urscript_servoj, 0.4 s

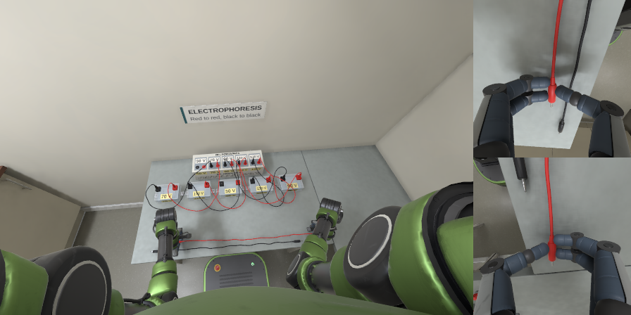R joints 44 -7 80 -26 -102 -42, 237 -433 841, 2 0 -100, 100 -2 2, 6, tips 0 -13 128, 12 10 130, -12 11 130. L joints 11 -15 87 -8 -110 -12, 263 271 841, 2 0 -100, -100 1 -2, 7, tips 0 13 128, 12 -11 130, -12 -12 130. Torso joints 837. Base. Camera 102 -7 1830, 55 -5 -84, -9 -100 0
servoj([0.7687, -0.1209, 1.3935, -0.4477, -1.7854, -0.7283]) # right
rq_move(242) # right
set_thumb([0.000, -0.013, 0.128]) # right
set_index([0.012, 0.010, 0.130]) # right
set_middle([-0.012, 0.011, 0.130]) # right
servoj([0.1957, -0.2647, 1.5209, -0.1412, -1.9176, -0.2106]) # left
rq_move(241) # left
set_thumb([0.000, 0.013, 0.128]) # left
set_index([0.012, -0.011, 0.130]) # left
set_middle([-0.012, -0.012, 0.130]) # left
set_torso([0.837])
set_base([0.000, 0.000, 0.0000])

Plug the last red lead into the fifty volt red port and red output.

servoj([0.7825, -0.1825, 1.5409, -0.3330, -1.8188, -0.7576]) # right
rq_move(255) # right
set_thumb([0.000, -0.010, 0.126]) # right
set_index([0.012, 0.008, 0.129]) # right
set_middle([-0.012, 0.009, 0.129]) # right
servoj([0.2487, -0.3188, 1.6616, -0.0693, -1.9046, -0.2480]) # left
rq_move(255) # left
set_thumb([0.000, 0.011, 0.127]) # left
set_index([0.012, -0.009, 0.129]) # left
set_middle([-0.012, -0.010, 0.130]) # left
